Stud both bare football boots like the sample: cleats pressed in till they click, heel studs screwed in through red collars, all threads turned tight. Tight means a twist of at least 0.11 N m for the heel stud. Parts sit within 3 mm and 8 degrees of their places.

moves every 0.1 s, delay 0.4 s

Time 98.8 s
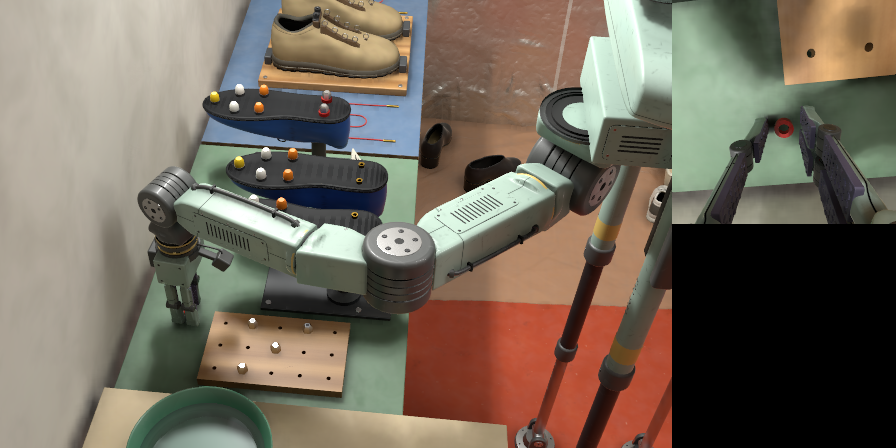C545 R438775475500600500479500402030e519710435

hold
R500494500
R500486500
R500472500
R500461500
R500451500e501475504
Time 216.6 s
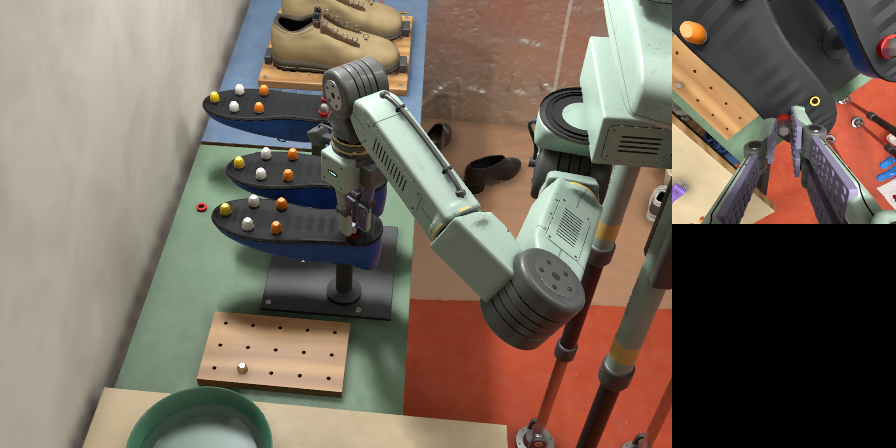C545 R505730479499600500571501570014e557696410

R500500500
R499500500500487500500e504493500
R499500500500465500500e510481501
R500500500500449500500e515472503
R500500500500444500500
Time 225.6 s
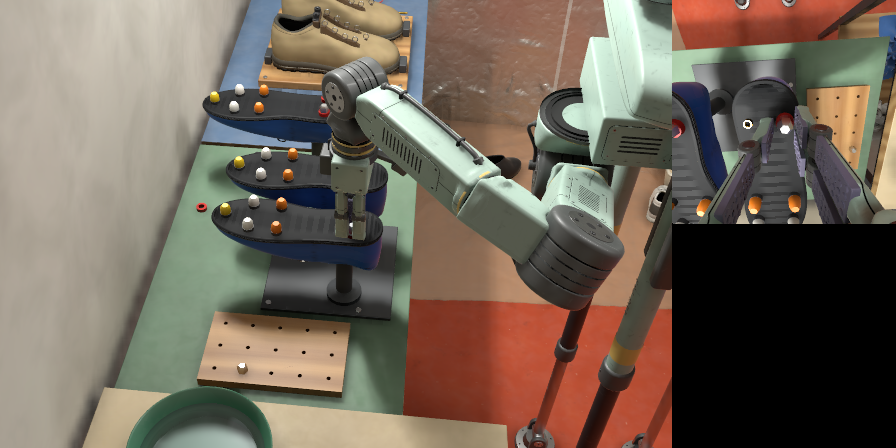C545 R505730479500600500482500402022e565680412

R500500500500454500500e502497501
R500500500500466500478e499503499
R500500500500480500500
R500500500500491500500
R500500500500497500500
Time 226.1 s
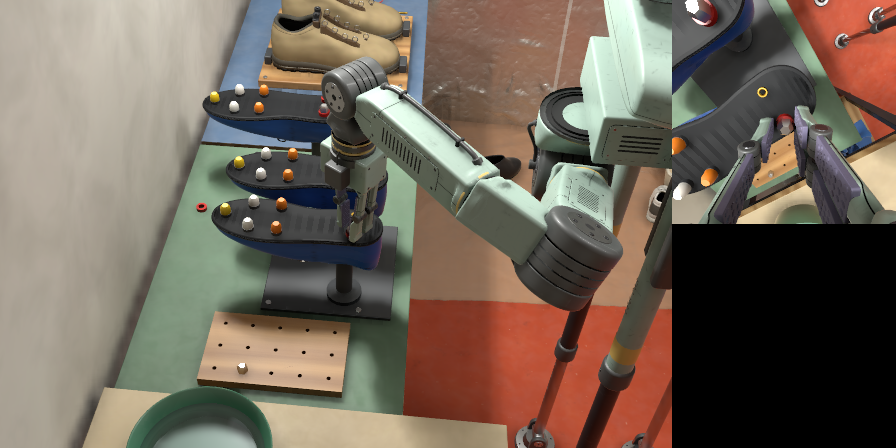C545 R505730479500600500576500435022e565680412

R499500500500503500500
R499500500500523500500
R499500500500544500500
R499500500500554500500e487526494
R499500500501557500500e494513497
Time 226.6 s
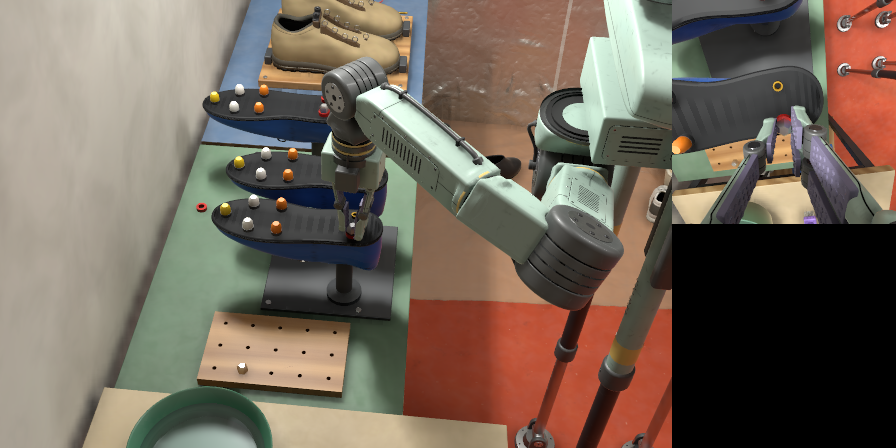C545 R505730479500600500596500474014e565680412

R499500500501557500500e499502500
R499500501500558500500e498504499
R499500501500557501500e500501500
R499500501500557501500e503496500
R499500501500558500500e499500500
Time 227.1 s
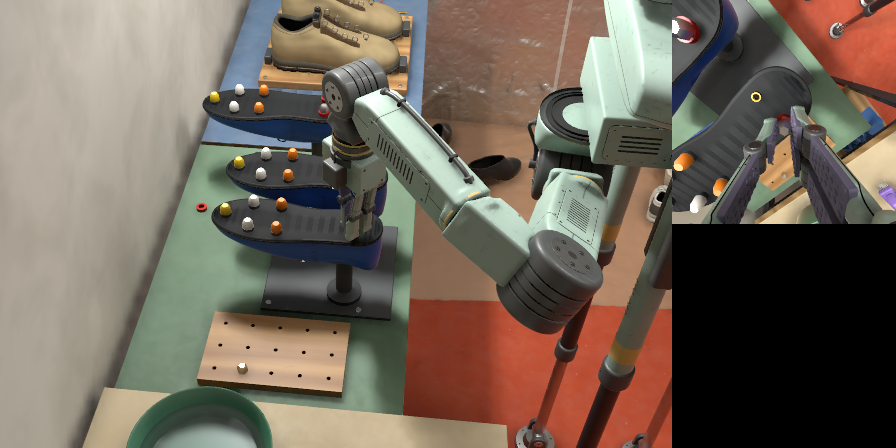C545 R505730479500600500555500417014e561689410

R499500501500557500500e500500500
R499500501501557500500e499502500
R499500501501557500500e499501500
R499500501501558500500e500500500
R499500502501559500500e498503500
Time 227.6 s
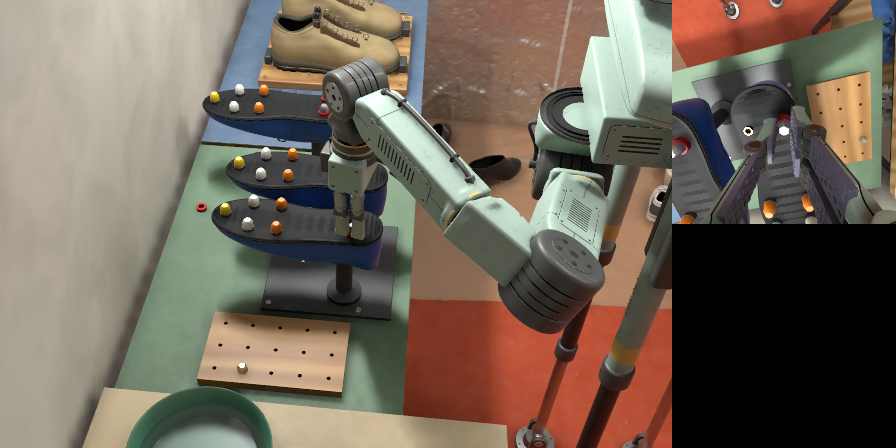C545 R505730479500600500457500410014e561689410

R499500502501557500500e499501500
R499500502501558500500e501496501
R500500502500558500500e500499500
R500500502500557500500e500500500
R500500502501557500500e498503500
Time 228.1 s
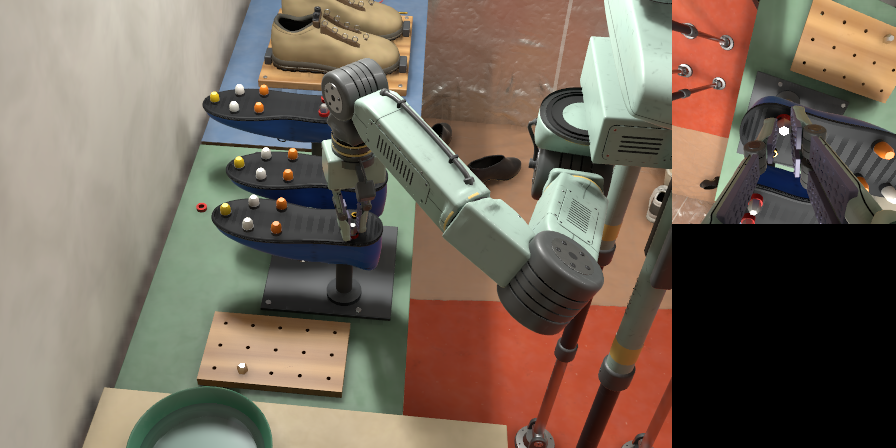C545 R505730478500600500401500490014e561689410

R500500502501557500500e499502500
R500500501500559500500e499501500
R500500501500559500500e498503500
R500500501500557499500e499500500
R500500501500556499500e496504500
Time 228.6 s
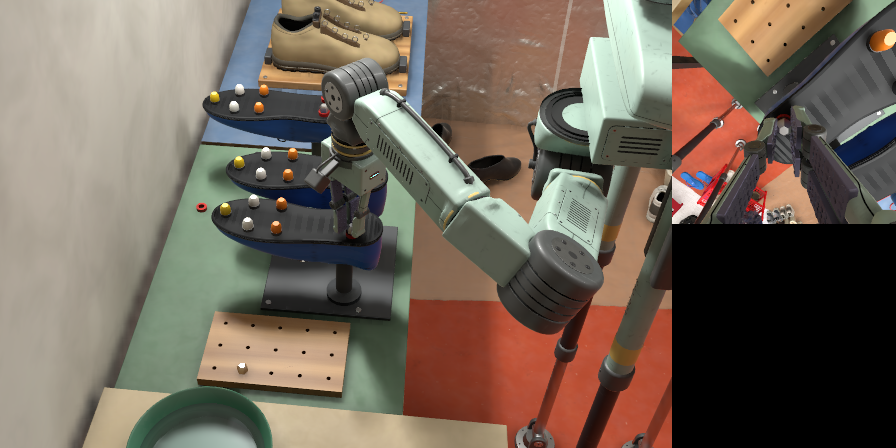C545 R505730479500600500440500580014e561689410

R500500501500549500500
R500500501500542500500e490519498
R500499501501526500500
hold
hold
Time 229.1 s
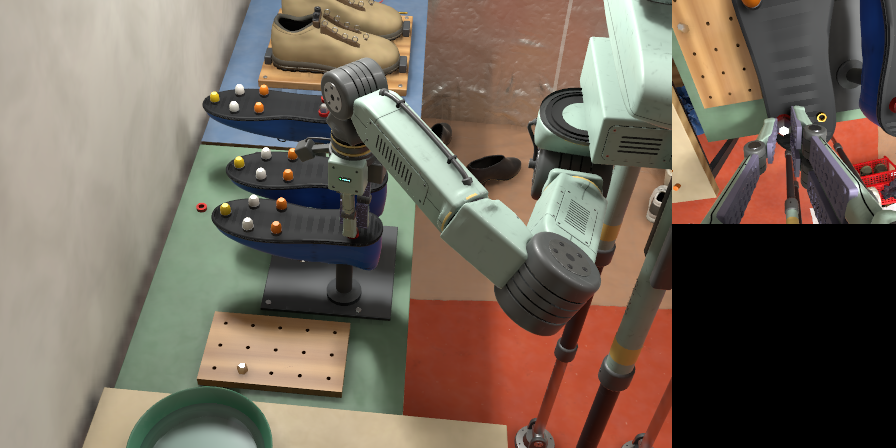C545 R505730479500600499538500593014e560690410

R500499501500500500500
R500499501500500500510
R500499500500500500508
R500500500
hold
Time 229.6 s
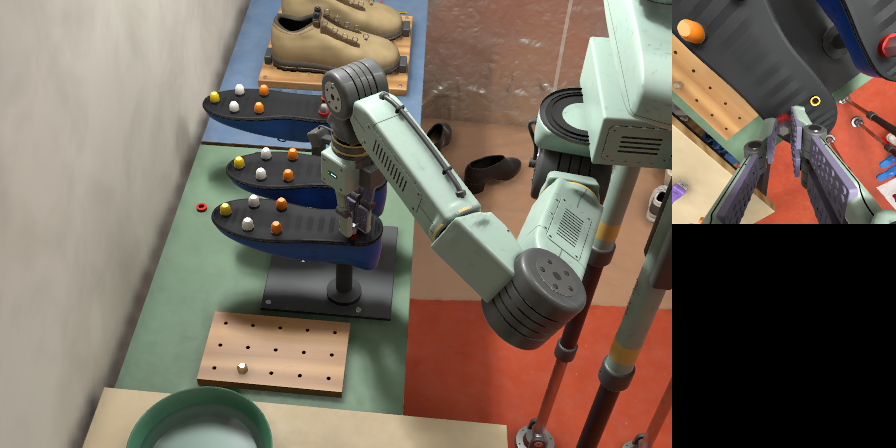C545 R505730479500600500571500570014e557696410

R500500500500496500500
R500500500500476500500e507486501
R500500500500455500500
R500500499500445500500e515473503
R500500500500443500500e517469505
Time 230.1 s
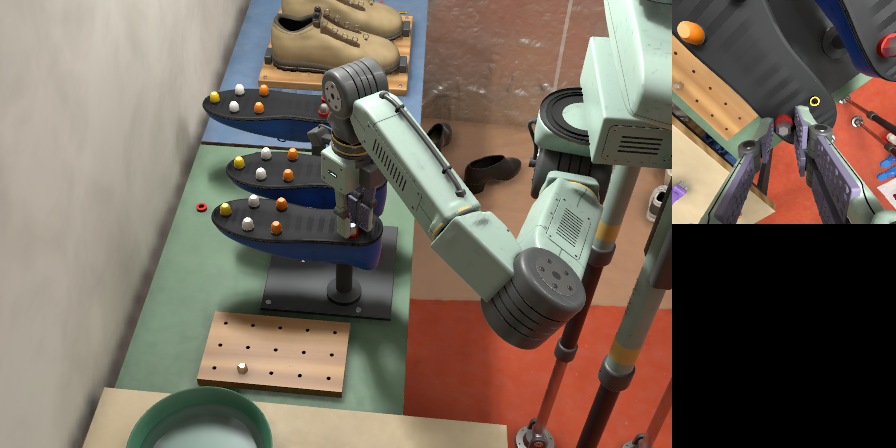C545 R505730479500600500571500570022e557696410

R500499500500443500500
R501499500501443500500e509485504
R500500500501443500500e503498500
R500500500500443500500e502498500
R500500500499443500500e500500500
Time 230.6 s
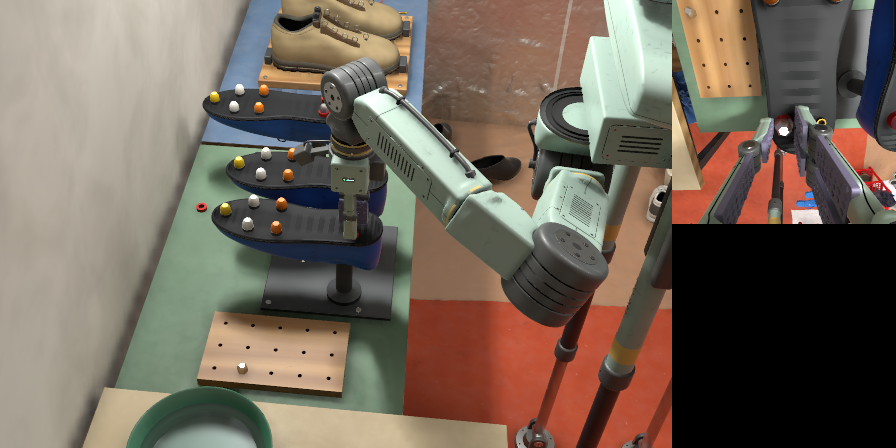C545 R505730479500600499505501600022e563684411

R500500500500443500500e499503499
R500500500500443500500e501499500
R500500499500443500500e502498500
R500500500500443500500e499503499
R500500500500443500500e501499500
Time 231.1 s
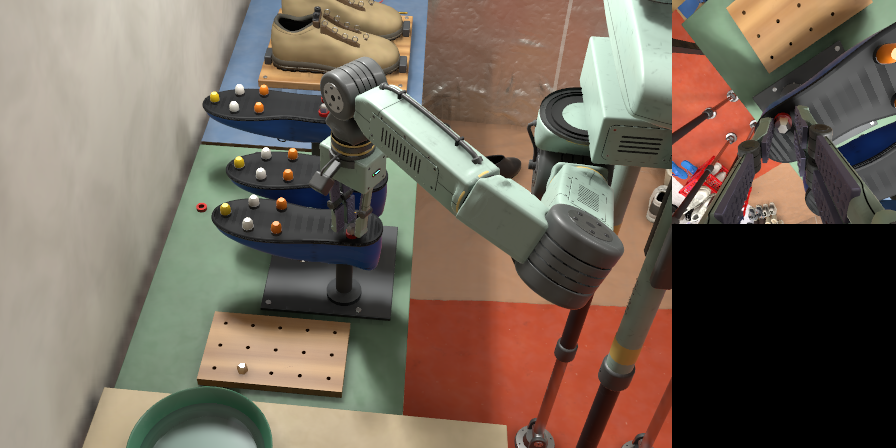C545 R505730479500600500423500564022e565680412

R500500500500444500500e500498501
R500500500500443500500e499502500
R500500500500443500500e499503499
R500500500500442500500e499501500
R501500500500442500500e500500500
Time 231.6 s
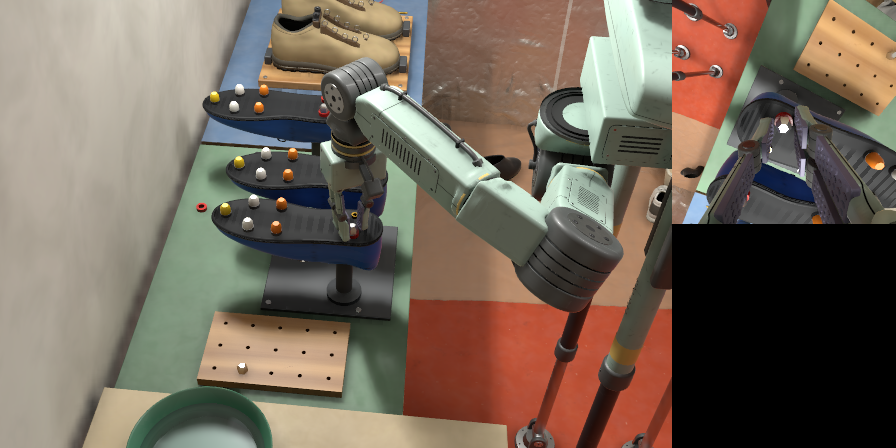C545 R505730479500600501410500455022e565680412

R501500500500443500500e500500500
R501500500500443500500e500500500
R501500501500443500500e499499501
R500500502500442500500e499499501
R500500502500444500500e498500501
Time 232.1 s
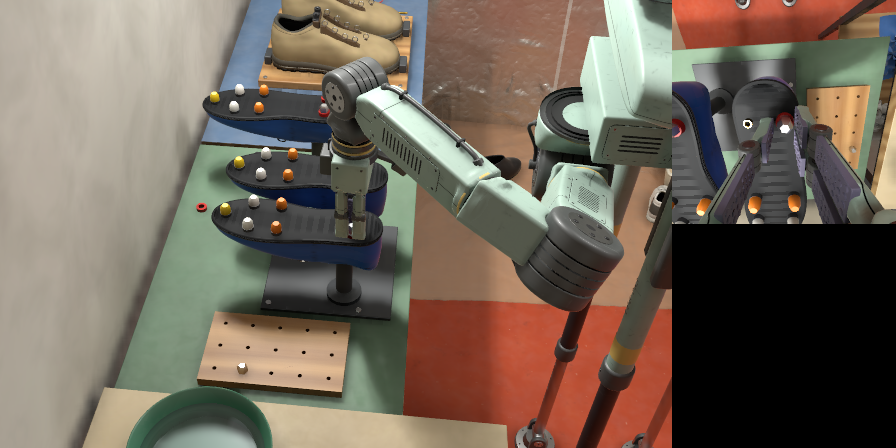C545 R505730479500600500483500402022e565681412

R500500501500453500500e498501500
R500500501500467500478e495506499
R499500501500481500500
R499500501500491500500
R500500500
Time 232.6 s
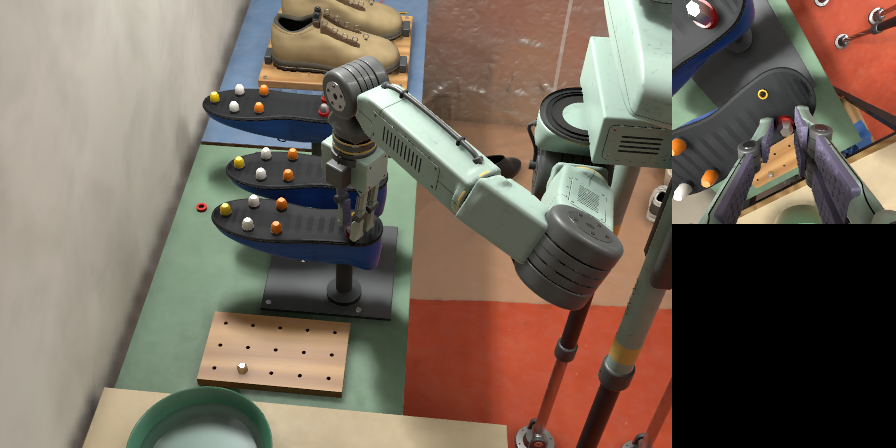C545 R505730479500600500582500443022e565680412

R500500500500503500500
R500500500500522500500
R501500500501543500500
R501500500501555500500e492521495
R501500499501557500500e497512497
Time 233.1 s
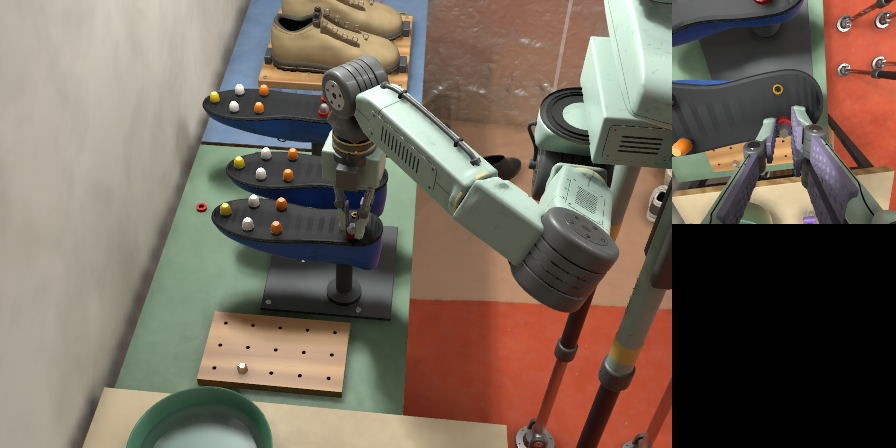C545 R505730480500600499596500474014e564681412

R500500499500557500500e501501499
R500500499500556500500e500503499
R499500499500557500500e501501499
R499500499500556500500e503497500
R499500499500557500500e502499499
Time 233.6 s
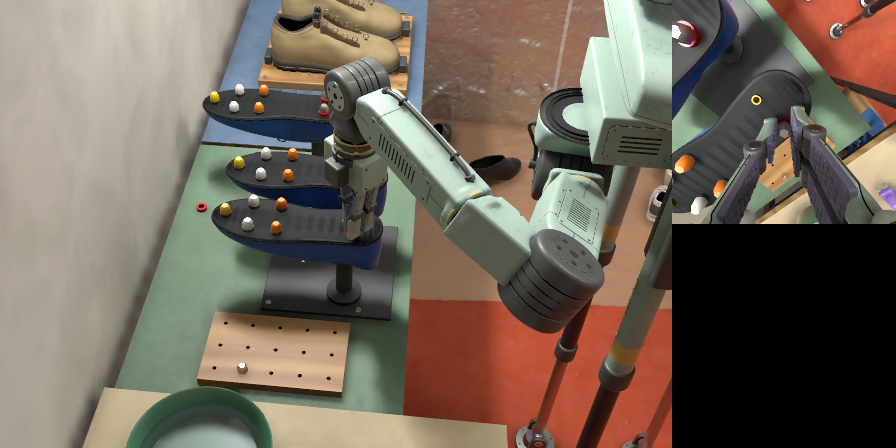C545 R506730479500600500555500417014e561689410

R498500499501556500500e500501500
R498500499501556500500e500500500
R498500500500557500500e498502500
R498500500500557500500e499501500
R498500501501556500500e501497501
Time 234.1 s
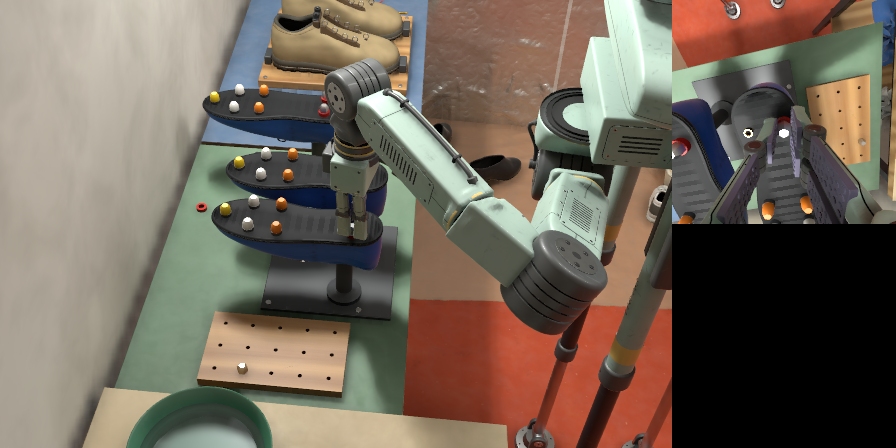C545 R506730478500600500458500409014e562689410

R498500501501556500500e500499500
R498500501501556500500e500498501
R498500502501556500500e498501500
R498500502500556500500e497500501
R498500502500556500500e497500501
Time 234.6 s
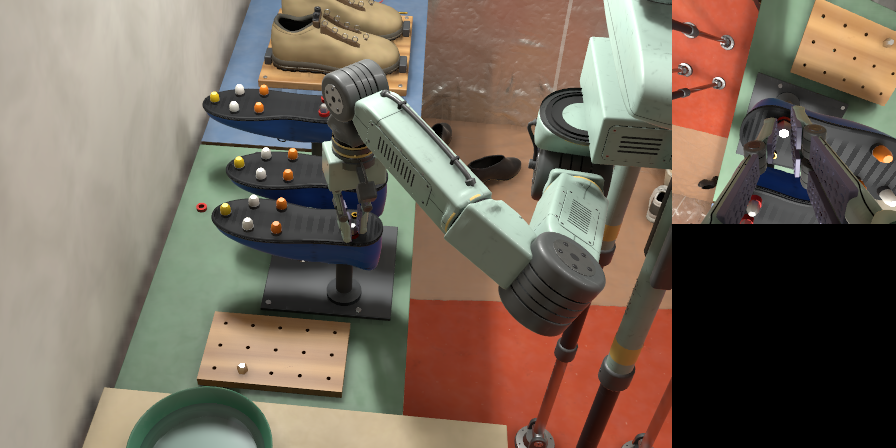C545 R505730478500600500401500488014e561689410

R499500502501555500500e498503500
R499500503501556500500e499499501
R499500503500556500500e497501501
R500500503500551500500e500497501
R500500502501541500500e498502500
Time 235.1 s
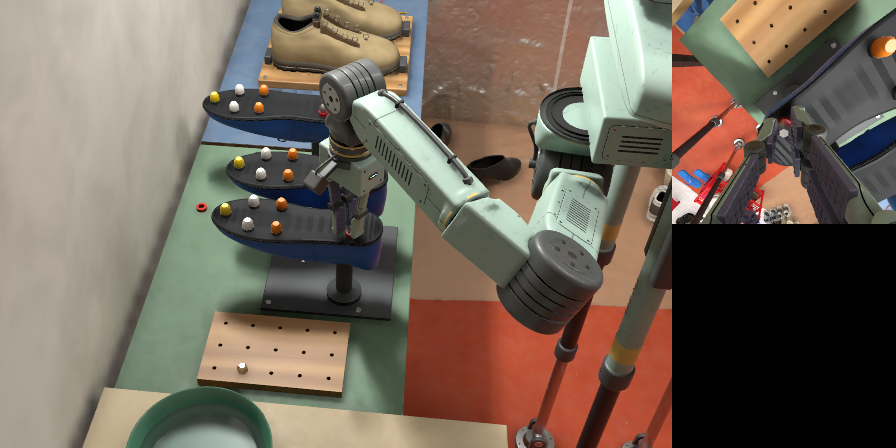C545 R504730478500600500430500572014e561689411

R500500501501525500500
R500500501500511500500
hold
hold
R500500501500501500510
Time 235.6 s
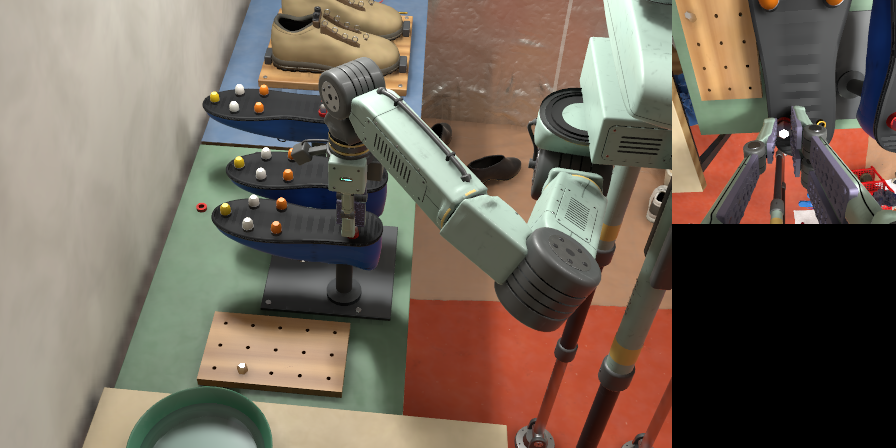C545 R504730479500600500523500597014e560689411

R500500500500501500508
R500500500
hold
R500499500500499500512
R500494500
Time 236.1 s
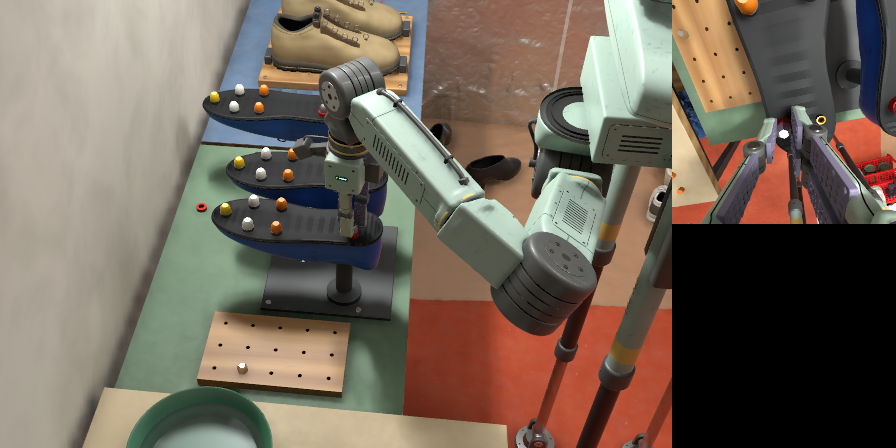C545 R504730479500600500532500595016e559690411

R500487500
R499474501e499487505
R497463503e497479509
R492457507500495500500e493472514
R486458512500490500500e488469519
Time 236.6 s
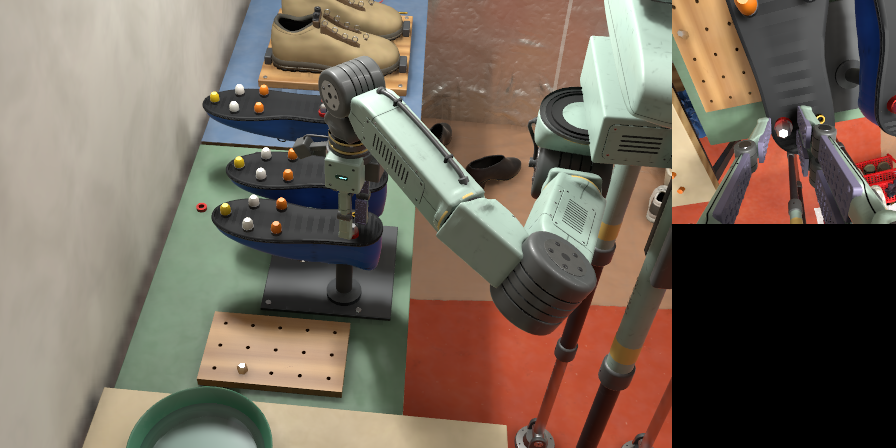C545 R504729479500600500532500595030e559690411

R478464519500485500500e482469524
R472470525500482500500e477469529
R466481528500481500500e468481530
R463490530500481500500e462493529
R461497532500480500500e461497531
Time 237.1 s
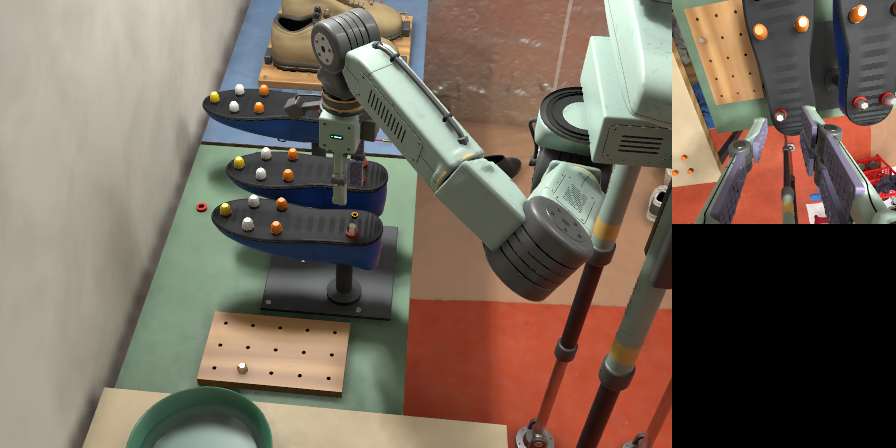C545 R501711482500600500525500597034e556678417

R462501533500480501500e461503531
R462505533500481501500
R461509533500481501500
R462512532500481501500
R463514531500480501500e470512532
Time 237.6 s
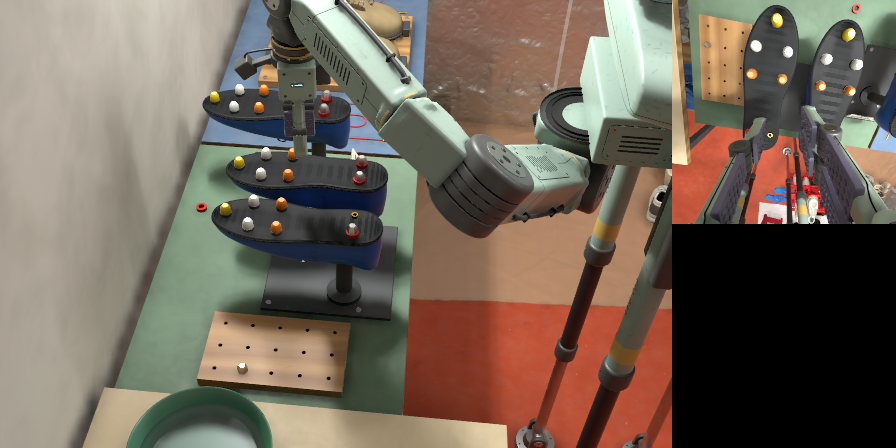C545 R483702497501600500491500600034e539669433

R464519530500480501500e470516532
R465524529500480501500e474514532
R467528528500481501500e479512531
R469531526500481501500
R471536523500481502500
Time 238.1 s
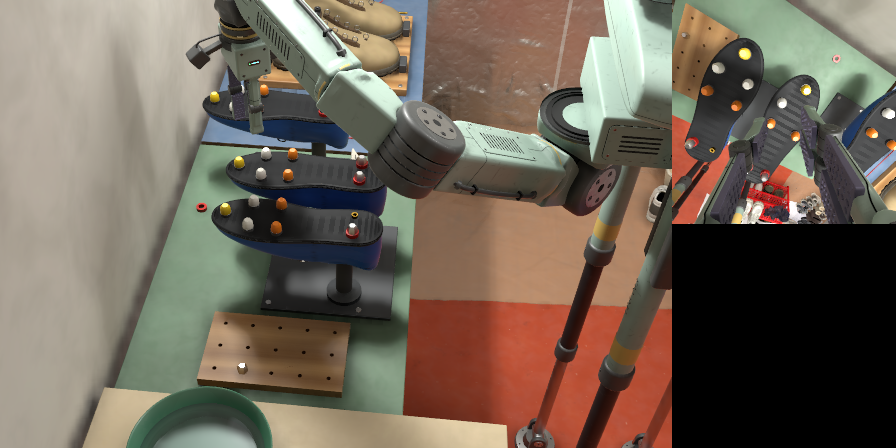C545 R466705513501600500461501592034e522672451

R474540521500480501500
R478543518500480501500e487519518
R481546516500481501500e489519515
R484549513500487501500e490522510
R487550510500493501500e491524507
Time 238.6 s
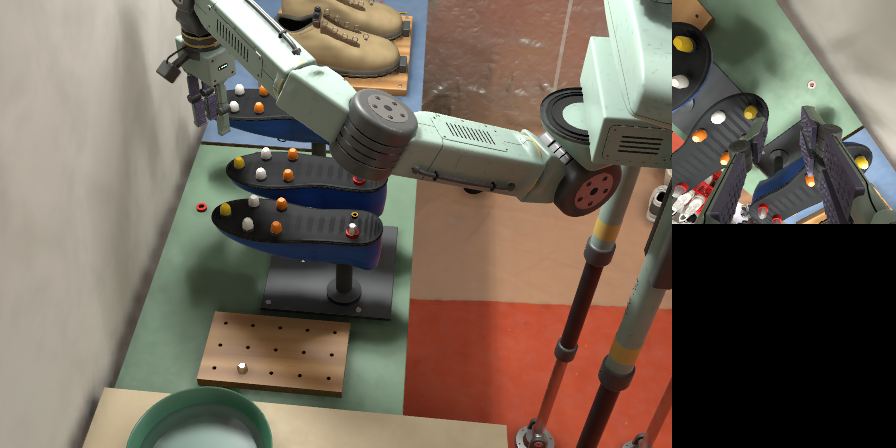C545 R447720528501600500429501570034e510680468

R490552508e492524505
R492554507e493527503
R495552504e494526500
R497546502e496522499
R499532501
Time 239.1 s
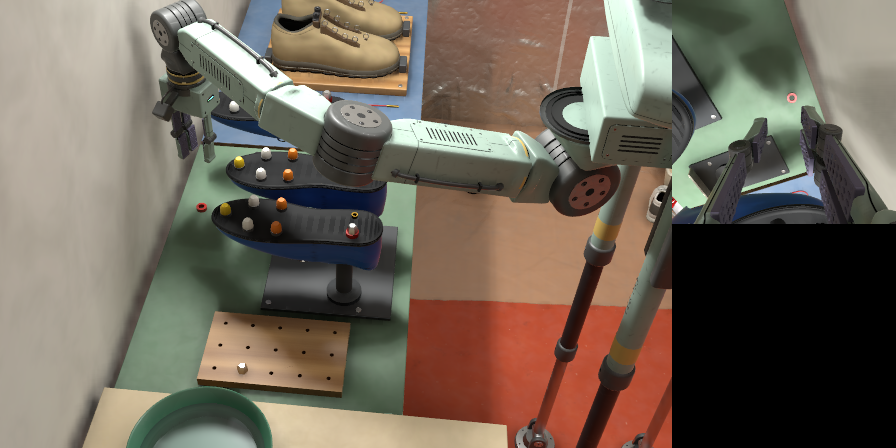C545 R438741536501600500413501549034e504691476

R500519500
R500509500
hold
hold
hold
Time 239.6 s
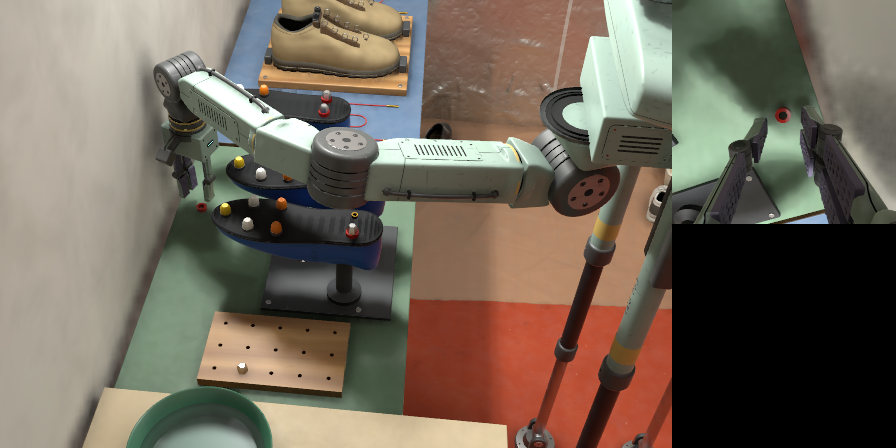C545 R435768539500600500412501548034e501702477

hold
R501505499
R501510499
R500512499
R500509499
R500506500
